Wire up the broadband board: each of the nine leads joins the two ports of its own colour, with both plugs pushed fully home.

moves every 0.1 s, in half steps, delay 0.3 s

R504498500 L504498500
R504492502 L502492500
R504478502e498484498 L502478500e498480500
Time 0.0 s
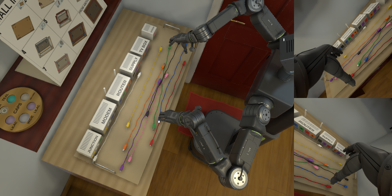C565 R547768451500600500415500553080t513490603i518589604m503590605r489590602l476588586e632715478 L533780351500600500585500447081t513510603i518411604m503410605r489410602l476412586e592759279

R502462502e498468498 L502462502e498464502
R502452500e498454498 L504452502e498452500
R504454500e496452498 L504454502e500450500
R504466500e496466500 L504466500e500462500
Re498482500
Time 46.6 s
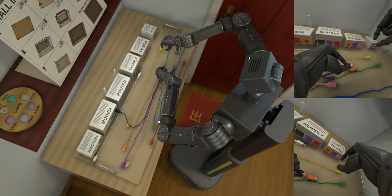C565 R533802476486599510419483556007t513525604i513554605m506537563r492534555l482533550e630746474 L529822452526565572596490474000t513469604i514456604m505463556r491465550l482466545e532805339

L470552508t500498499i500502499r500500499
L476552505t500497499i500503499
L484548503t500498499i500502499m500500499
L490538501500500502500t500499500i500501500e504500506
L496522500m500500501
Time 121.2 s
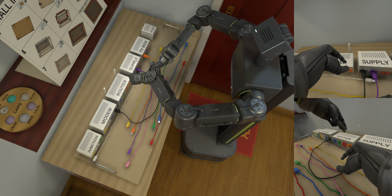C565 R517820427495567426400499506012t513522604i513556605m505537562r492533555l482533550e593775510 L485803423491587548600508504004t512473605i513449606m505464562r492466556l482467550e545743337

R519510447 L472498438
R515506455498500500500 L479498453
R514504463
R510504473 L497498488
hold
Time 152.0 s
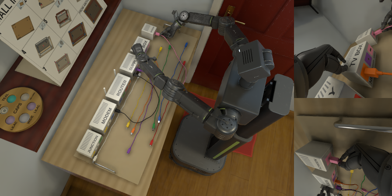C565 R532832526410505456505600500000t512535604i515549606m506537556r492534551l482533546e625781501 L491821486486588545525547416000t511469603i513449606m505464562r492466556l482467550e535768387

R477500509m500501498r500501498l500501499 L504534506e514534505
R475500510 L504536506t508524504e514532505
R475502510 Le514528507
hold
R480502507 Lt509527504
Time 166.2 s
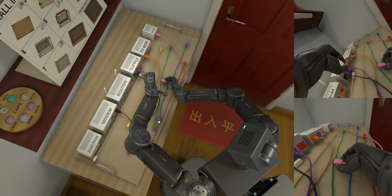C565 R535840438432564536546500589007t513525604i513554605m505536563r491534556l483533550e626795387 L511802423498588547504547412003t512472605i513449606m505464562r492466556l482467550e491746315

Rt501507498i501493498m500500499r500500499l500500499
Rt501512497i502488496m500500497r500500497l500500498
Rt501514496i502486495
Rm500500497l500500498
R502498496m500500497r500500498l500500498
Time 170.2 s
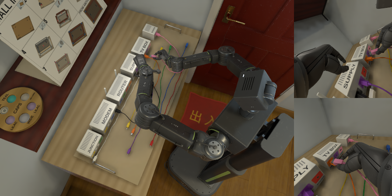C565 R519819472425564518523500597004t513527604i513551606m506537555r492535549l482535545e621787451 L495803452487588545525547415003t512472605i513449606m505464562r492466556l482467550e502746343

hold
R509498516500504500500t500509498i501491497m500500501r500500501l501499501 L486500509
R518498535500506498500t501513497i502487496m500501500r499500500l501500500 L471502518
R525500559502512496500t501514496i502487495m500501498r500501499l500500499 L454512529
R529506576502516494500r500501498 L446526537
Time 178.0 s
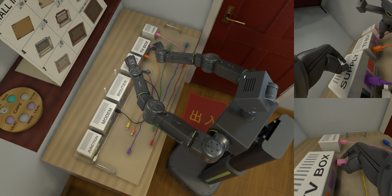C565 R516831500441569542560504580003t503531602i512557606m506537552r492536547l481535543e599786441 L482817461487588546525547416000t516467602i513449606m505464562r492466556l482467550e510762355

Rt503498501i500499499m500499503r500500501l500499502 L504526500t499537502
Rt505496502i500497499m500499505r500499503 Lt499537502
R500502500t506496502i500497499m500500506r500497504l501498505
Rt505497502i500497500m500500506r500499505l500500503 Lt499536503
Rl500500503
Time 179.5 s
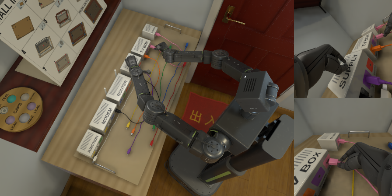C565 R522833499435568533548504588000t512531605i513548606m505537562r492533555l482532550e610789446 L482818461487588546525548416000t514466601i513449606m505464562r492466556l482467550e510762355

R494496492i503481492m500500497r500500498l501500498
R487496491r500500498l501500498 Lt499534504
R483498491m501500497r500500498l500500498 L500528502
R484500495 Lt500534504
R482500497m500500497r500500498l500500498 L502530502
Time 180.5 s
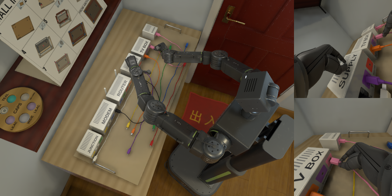C565 R521832497435568533549504587000t510533605i513547606m505537555r492533549l483533545e608789445 L483818460486588546525548416000t513465601i513449606m505464562r492466556l482467550e510763355

R476504505500498500500
Rm500500499r500501499l500501499
R480506503 L498534506t501536505
R486506503 L498532506
R490506503 L498530506t501537505
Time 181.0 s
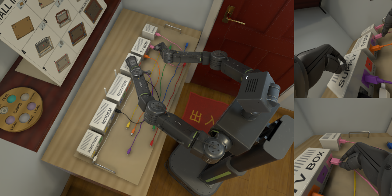C565 R520832498435569533549504587000t509534604i513548606m505538553r491534548l482534544e607788444 L483818460486588546524548416000t513464601i513449606m505464562r492466556l482467550e510764355

Lt501537504
Lt501538504
hold
Lt501538504
hold
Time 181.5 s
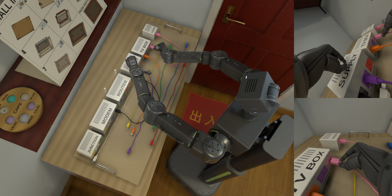C565 R520832498435568533548504587000t510534604i513548606m505538552r492535547l482535543e608789445 L483818460486588546525548416000t513465601i513449606m505464562r492466556l482467550e510763354

L498532504
R486502503 L498536504t501539504
R482502505 L498538504
R480502505 L498542504
R476502507
R474504508 L498542506t500540504
R472506506 Lt500541504
Lt501542504
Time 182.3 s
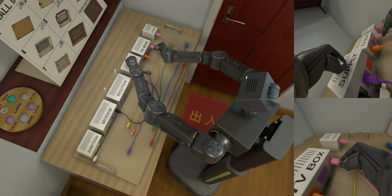C565 R520831498435569533549503587000t509534604i513548606m505538552r492535547l482535543e607788445 L483818460486588546525548416000t513463601i513449606m505464562r492466556l482467550e510764355

R474508506
R482508505 L496538506t502542504
R490506505 L496536506
R492506502
hold
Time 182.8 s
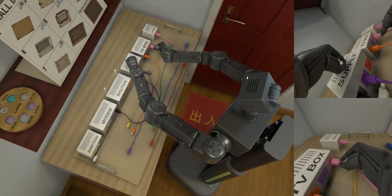C565 R520831498435569534549503587000t509534604i513548607m505538552r492535547l482535543e607788444 L483818460486588546524548416000t512463600i513449606m505464562r492466556l482467550e511764355

Lt501542504
hold
hold
hold
R484508505 L500538506
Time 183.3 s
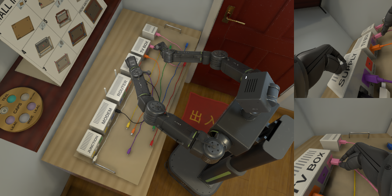C565 R520831498435568533548504587000t510534604i513548607m505538552r492535547l482535543e608788445 L482818460486588546525548416000t514464600i513449606m505464562r492466556l482467550e510764354

R482510505 L500540506
R478510507 L500542506t501541505
R476510507
R474510508
R470508508
Lt504542506
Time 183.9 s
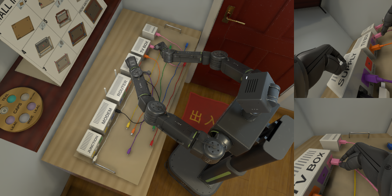C565 R520831498435568533549503587000t509534604i513548607m505538552r492535547l482535543e607788445 L483819460486588546525548416000t513463599i513449606m505464562r492466556l482467550e510765355

R476508505
R488508503e500494504 L498538508t505542506
R496508502 L498536508
R498508502 Lt505543505
R496506502
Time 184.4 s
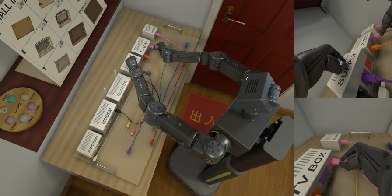C565 R519831498435568533549503587000t509534604i513548607m505538552r492535547l482535543e606788444 L483819460486588546525548416000t513462599i513449606m505464562r492466556l482467550e510765355

hold
Lt501542505
hold
hold
R496504500t504513495i503482493m500500501r500501500 L504522506t500542506
R498502500t503503498i501493497m500500503r500500503l500500502 L504510506
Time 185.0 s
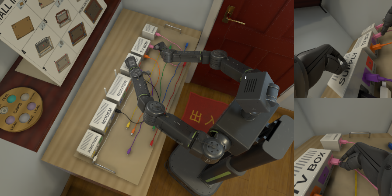C565 R520831498435568533548504588000t510534604i513548607m505538552r492535547l482535543e607788445 L482819460487588546525548416000t516463599i513449606m505464562r492466556l482467550e510764354

R500500500t502492500i499505499m500498507r500499506l501498506 L504494502t500541506
R498494500t501489500i497510499m500499506r500499505l500499504 L504480498t500539504
R508476494t501489500i498511499m500500505 L510462491
R517456487502498500500t501490500m500500502r500500502l500500501 L515446481
R521450485502490500500t500496500i499503500m500500502 L522442469t499522500
R519456489502478500500t500500501i499500500m500500502r500500502l500500501 L525442456t498497501e471444458
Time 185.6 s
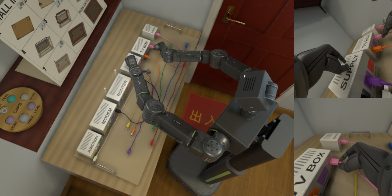C565 R520831499435569532548504588006t512526604i514553606m505536559r492534552l482533548e609787446 L482816461487588545525547415006t515475605i513449606m505464562r492466556l482467550e508759353

R516466495500466500500t500502500i500499500l500500501 L517454441t498476501
R512474497500458500500i500499500 L502468430t498473499
R510476497502452500500r500499501e554474527 L489478422t499480498
R508478496502450500500l501500501 L481486419t500490498
R507478490502450500500 L479490417
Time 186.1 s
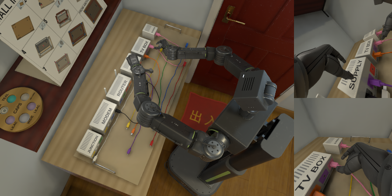C565 R523823497431569524536503593013t513521605i513558605m505537562r492534555l482533549e620785452 L485805453486588545525547415018t513487607i513449606m505464562r492466556l482467550e502749343

R507482484502450500500 L479494417
R505484476502452500500 L477496419
R502486468502452500500 L477498421
R499488456500452500500 L480498425
R497490448500450500500 L482498431
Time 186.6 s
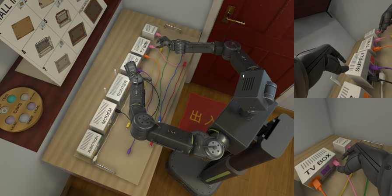C565 R524819494428569500502502600013t513522604i513558605m505537562r492533556l482533550e630780456 L481802437486588545525547415004t513472605i513449606m505464562r492466556l482467550e495747326

R496490438500450500500 L484498439
R494492430502450500500 L487500447
R493496420502450500500e501468510 L489500457
R491498410502452500500 L490500465
R488502401500452500500
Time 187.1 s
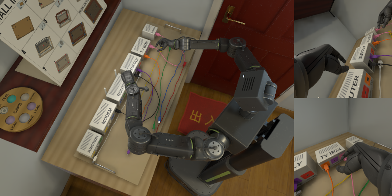C565 R523817484432569476467501594013t513522604i513558605m505537562r492533556l482533550e635775458 L477802423487588545525547415003t513472605i513449606m505464562r492466556l482467550e493746313

R488504391500452498500
R487508381500450498500
R486510373502450500500
R484514367502452500500e462492496 L502498498
R484516363502454500500e458494494
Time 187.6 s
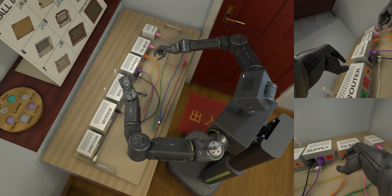C565 R521817464445570455437500578013t513522604i513558605m505537562r492533556l482533550e633770460 L475802418487588545525547415003t513472605i513449606m505464562r492466556l482467550e493746309

R484516361500456498500
R486518365500460498500 L502500498
R489516374500466500500
R489516388500476500500
R493512408500484500500
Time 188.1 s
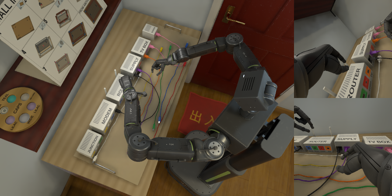C565 R518820436463571440415500553013t513522604i513558605m505537562r492533556l482533550e625770458 L475802417487588545525547415003t513472605i513449606m505464562r492466556l482467550e493746309

R496510428
R499506456
hold
R502500492
hold
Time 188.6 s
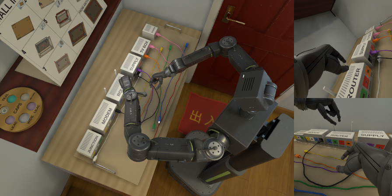C565 R516823416472571436408500540013t513522604i513558605m505537562r492533556l482533550e619774456 L475802417487588545525547415003t513472605i513449606m505464562r492466556l482467550e493746309

hold
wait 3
R504498496
R506496494 L504498500
hold
hold
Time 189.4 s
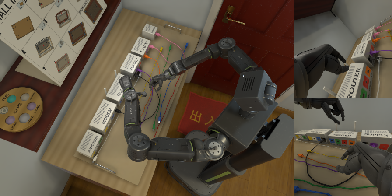C565 R516824415472571435408500540013t513522604i513558605m505537562r492533556l482533550e619775455 L475802417487588545525547415003t513472605i513449606m505464562r492466556l482467550e493746309

L502498500
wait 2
B499502500
B497508500
B493518500
B489529500
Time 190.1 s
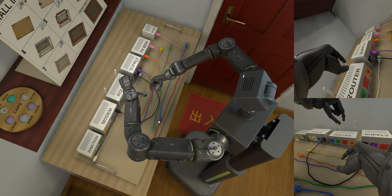C565 R516823414472571435408500540013t513522604i513558605m505537562r492533556l482533550e619775455 L475802418487588545525547415003t513472605i513449606m505464562r492466556l482467550e493746308

B486538501
B483546501
B481552501
R502500498 B479556501
B477559501
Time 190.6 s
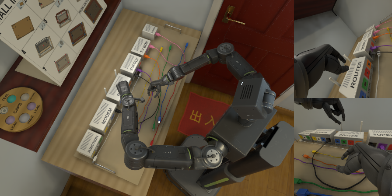C565 R510823400472571435408500540013t513522604i513558605m505537562r492533556l482533550e613775438 L470802403487588545525547415003t513472605i513449606m505464562r492466556l482467550e486746291

B477561501
B477562501
B478560501
B479555500
B481550500
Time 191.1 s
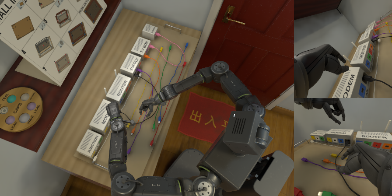C565 R498823367472571435408500539013t513522604i513558605m505537562r492533556l482533550e599775406 L457802371487588545525547415003t513472605i513449606m505464562r492466556l482467550e474746258

B484543501
B487535501
B490526501
B494517500
hold
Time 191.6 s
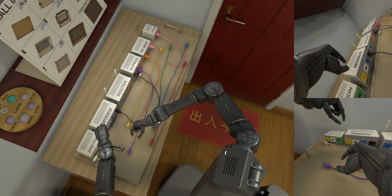C565 R486823339473571435408500539013t513522604i513558605m505537562r492533556l482533550e589775380 L446802342487588545525547415003t513472605i513449606m505464562r492466556l482467550e464746233

hold
hold
hold
hold
hold
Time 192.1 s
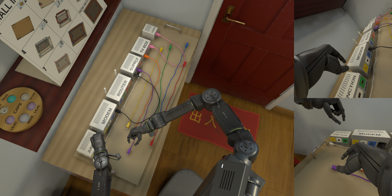C565 R484823334473571435408500539013t513522604i513558605m505537562r492533556l482533550e587775376 L443802337487588545525547415003t513472605i513449606m505464562r492466556l482467550e462746229

hold
hold
hold
R495522488500504500500
R487546477500506500500
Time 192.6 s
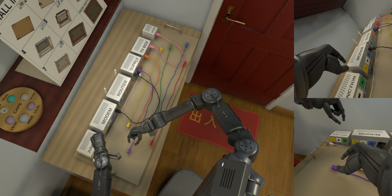C565 R484823333473571435408500539013t513522604i513558605m505537562r492533556l482533550e587775376 L443802337486588545525547415003t513472605i513449606m505464562r492466556l482467550e462746228

R480568467498508502500
R478574465498508502500
R482566469
R488552475
R495532484
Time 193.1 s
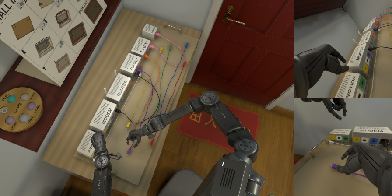C565 R481831330470571436409500542013t513522604i513558605m505537562r492533556l482533550e585784371 L443802337486588545525547415003t513472605i513449606m505464562r492466556l482467550e462746228

hold
hold
Rt500502500i500498500
Rt500504500i500495500
Rt500504500
